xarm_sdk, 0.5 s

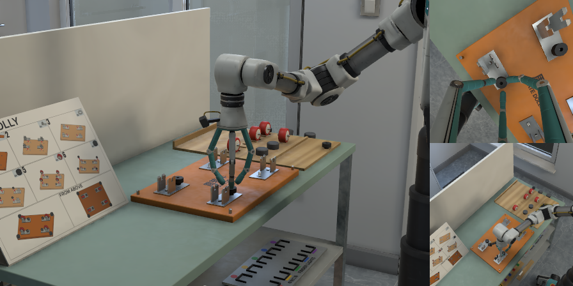R 505 29 56, 0 0 -100, 25 -97 0, 31, tips 0 -22 198, 21 8 198, -16 14 198. Base. Camera 142 1662 636, 23 -93 -27, -97 -24 0
arm.set_servo_cartesian([505.3, 28.5, 56.2, -179.9, -0.1, 14.2])
arm.set_gripper_position(149)
arm.move_thumb(0.0, -21.5, 198.2)
arm.move_index(21.1, 7.5, 198.1)
arm.move_middle(-16.1, 13.9, 198.3)
base.move(0.0, 0.0, 0.0)

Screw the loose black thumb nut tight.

arm.set_servo_cartesian([505.7, 28.3, 55.6, -180.1, 0.1, 62.3])
arm.set_gripper_position(184)
arm.move_thumb(0.0, -24.6, 199.2)
arm.move_index(22.0, 11.7, 199.1)
arm.move_middle(-21.4, 13.0, 199.1)
